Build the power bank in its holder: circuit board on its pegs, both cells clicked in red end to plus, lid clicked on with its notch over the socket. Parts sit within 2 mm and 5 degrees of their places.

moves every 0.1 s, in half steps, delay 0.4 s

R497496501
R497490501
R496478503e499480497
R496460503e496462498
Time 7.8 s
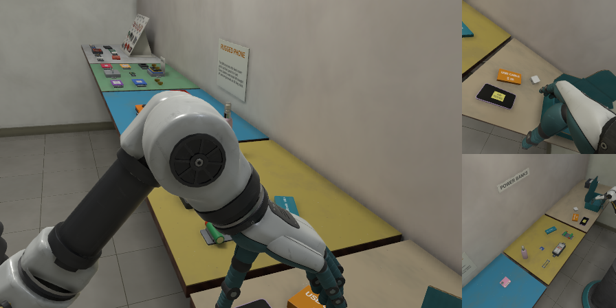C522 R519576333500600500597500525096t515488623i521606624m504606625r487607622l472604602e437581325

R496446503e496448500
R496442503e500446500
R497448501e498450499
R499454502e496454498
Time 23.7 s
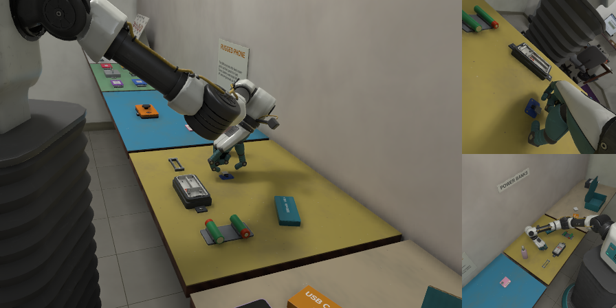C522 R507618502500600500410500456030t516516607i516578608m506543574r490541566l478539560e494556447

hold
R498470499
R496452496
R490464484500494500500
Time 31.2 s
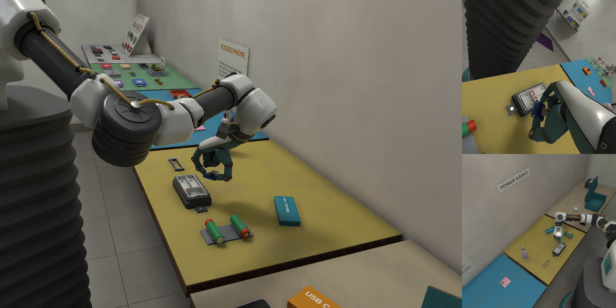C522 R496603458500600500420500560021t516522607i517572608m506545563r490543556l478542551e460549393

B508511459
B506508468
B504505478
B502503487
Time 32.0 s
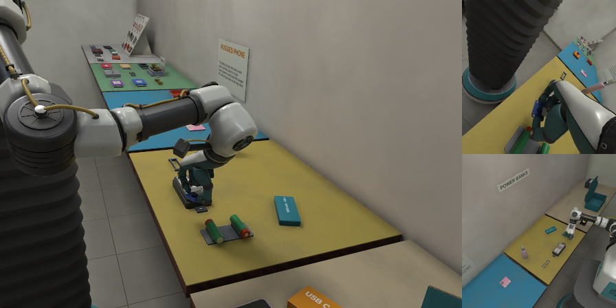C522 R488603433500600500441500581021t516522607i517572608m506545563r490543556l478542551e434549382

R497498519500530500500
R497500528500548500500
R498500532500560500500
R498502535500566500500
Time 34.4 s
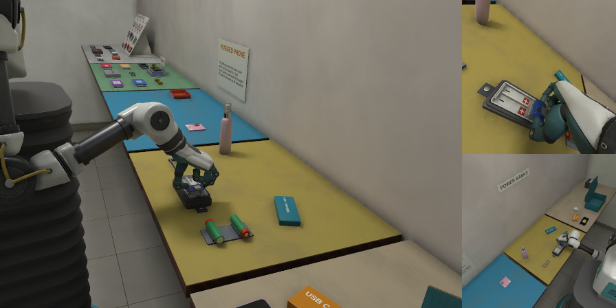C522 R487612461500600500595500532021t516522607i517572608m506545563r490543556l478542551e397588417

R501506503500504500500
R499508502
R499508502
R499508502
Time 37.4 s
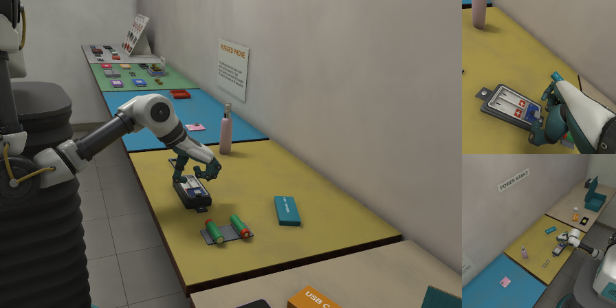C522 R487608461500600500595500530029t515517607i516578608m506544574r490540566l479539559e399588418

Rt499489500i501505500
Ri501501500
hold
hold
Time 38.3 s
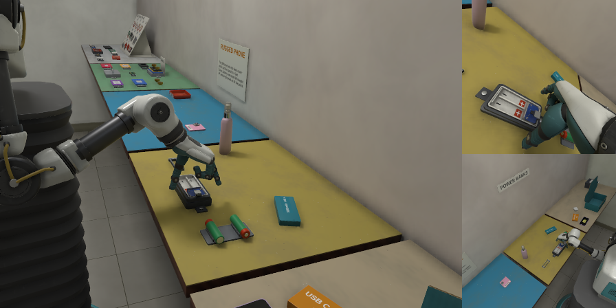C522 R487608461500600500595500530072t515488623i515606624m506544574r490540566l479539559e399588418

R519488447498562499500
R520494445498564499500
R519498447500566500500
R519498447500566500500
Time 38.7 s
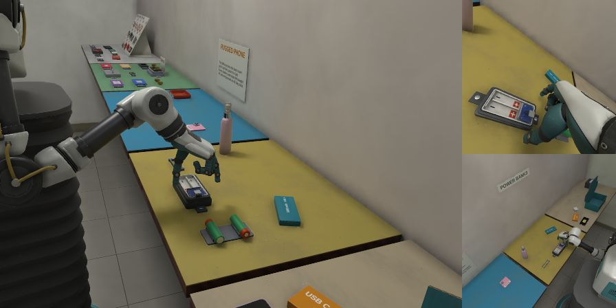C522 R488603458500600501598500518060t515496624i516598625m506544574r490540566l479539559e401587417

R518498446497564501500
R519498447497564501500
R519498447500564500500
R520500445500564500500
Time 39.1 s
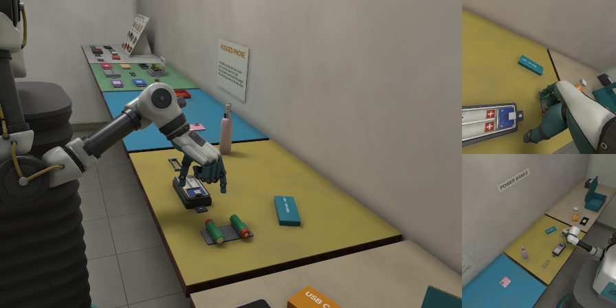C522 R492602446500600501596500473059t515496625i515597626m506544574r490540566l479539559e404587418

R519506447498562499500
R516514454498556499500
R511522470500540500500
R506526483500524500500
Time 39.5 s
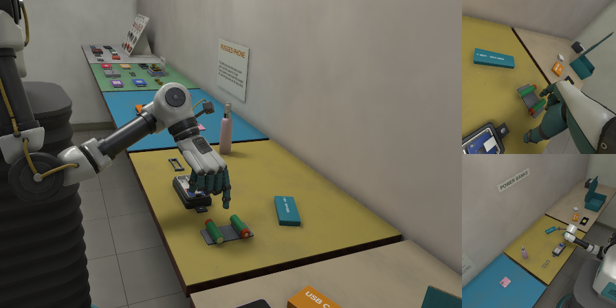C522 R496602435500600501574500432059t515496625i515597626m506544574r490540566l479539559e412585418

R501518494
R498506499
hold
hold
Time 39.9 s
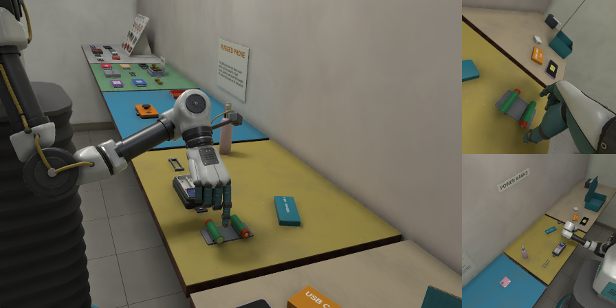C522 R500605425501600500543500410059t515496625i515597626m506544574r490540566l479539559e419582418

hold
R499506502
R498516504499500502500
R496522503
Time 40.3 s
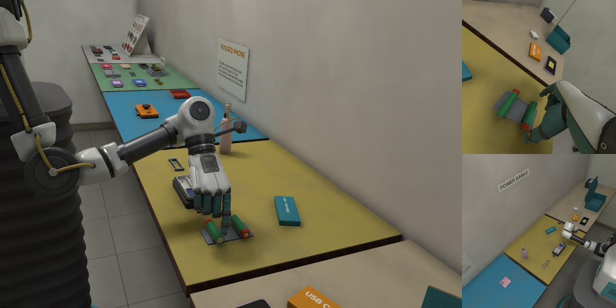C522 R500608424501600500539500408059t515496625i515597626m506544574r490540566l479539559e419582418

R499522502
R499516502
R497512501
hold
R499500502
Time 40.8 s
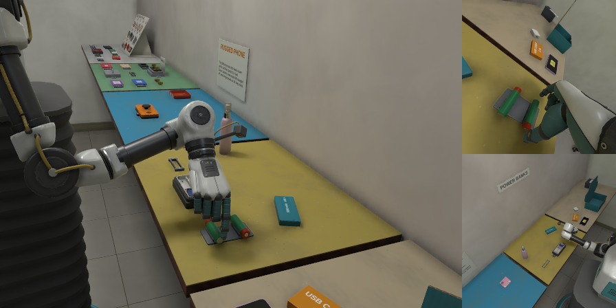C522 R500611424500600500539500408059t515496625i515597626m506544574r490540566l479539559e418583419

hold
Rt500503500i500496500
hold
Ri499496500
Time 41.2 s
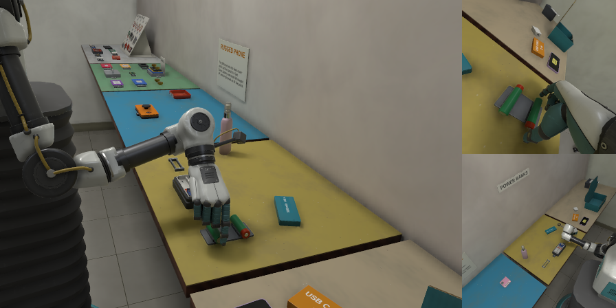C522 R500614424500600500539500408059t515496625i515597626m506544574r490540566l479539559e417583419

Rt499503500i499497500
Ri500497500
Ri500497500
Rt500502500i500497500
Ri500497500
Ri500497500
Rt500502500i500497500
Rt500498500i500501500
Rt500502500i500497500m500500499
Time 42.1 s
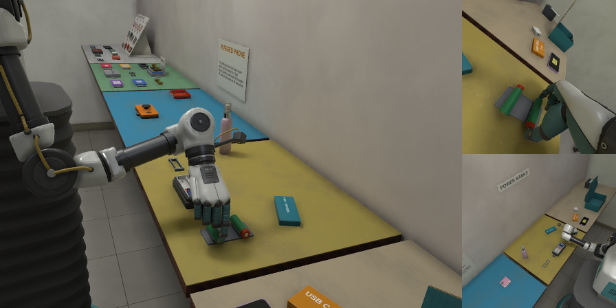C522 R500614424500600500539500408049t515502625i515589626m506544574r490540566l479539559e417583419

Rt501507500i501493500m500500497r500500497l500500498
Rt501511500i501489500
Rt500510500m500500497r500500497l501500497
Rt500511500i501488499m500500497r500500497
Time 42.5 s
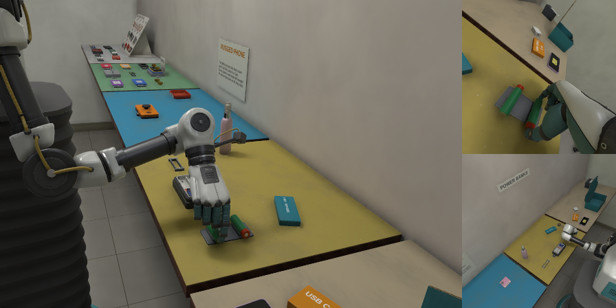C522 R500614424500600500539500408048t515502625i515587626m506544574r490540566l479539559e417583419

Rm500500497l501501498
Rm500500497r500500497l500500498
Rt500512500m500500497l500500498
R497494501m500500497r500501497l500500498
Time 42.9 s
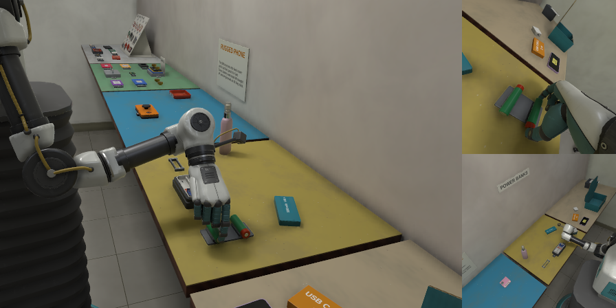C522 R500614424500600500539500408046t515504625i515586626m506544571r490540563l479540557e417583419

R497486501
R499474502t501512500i500489500m500500497r500501498l500501498
R500458504500496500500
R496448507500488500500
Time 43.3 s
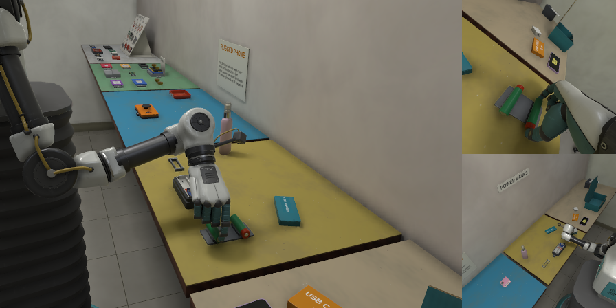C522 R500614424500600500539500408046t515503625i516585625m506544567r490540560l479540555e417583419

R492448521500466500500t501511500m500501499r499501499l500501499
R488458534500444500500
R484476541500432500500
R486488542500430500500r500501499
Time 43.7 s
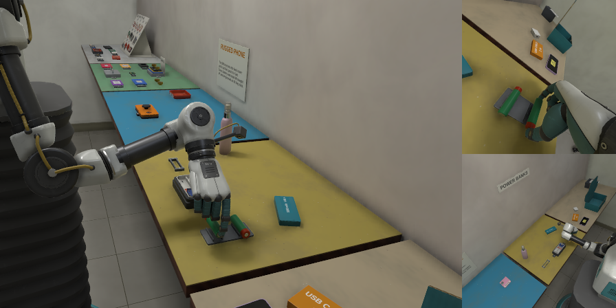C522 R500610424500600500540500408046t515504625i515586625m506544564r490541557l478541552e418583419

R486496542500430500500
R487496540501430498500
R486498542501430498500
R486498542502430501500
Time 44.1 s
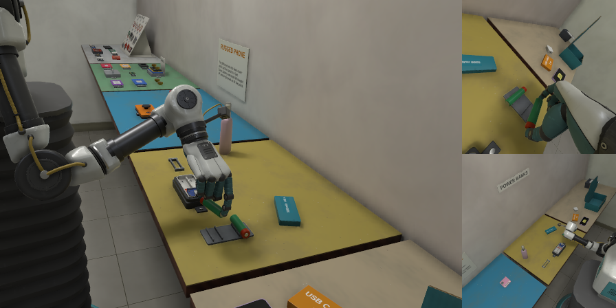C522 R499602430500600500568500427046t515504625i515586625m506545563r490542556l478542551e414583414

R486498542502430501500
R488496543500430500500
R487496545500430500500
R487498545502430501500
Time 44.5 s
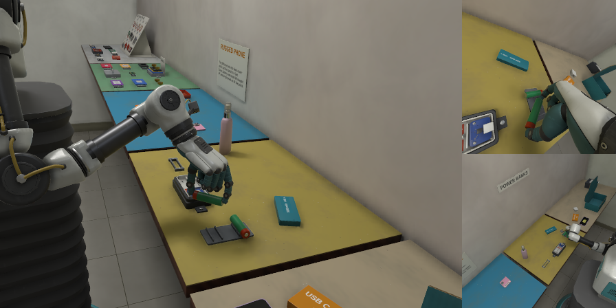C522 R496602438500600499595500469046t515504625i515586625m506545563r490543556l478542551e408582406

R486498542502430501500
R487498540502430501500
R489498541502430501500
R488498543502430501500
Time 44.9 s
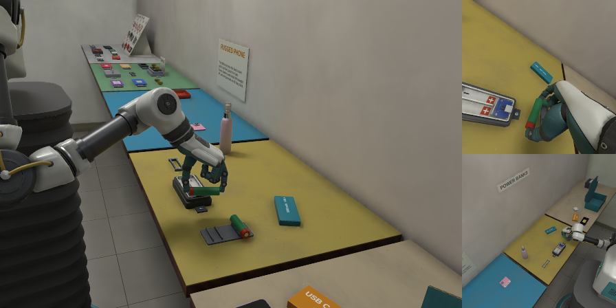C522 R493602447500600499598500519046t515504625i515586625m506545563r490543556l478542551e408576395

R490498544500432500500
R490498544500430500500
R488498543502430501500
R486496542502430501500
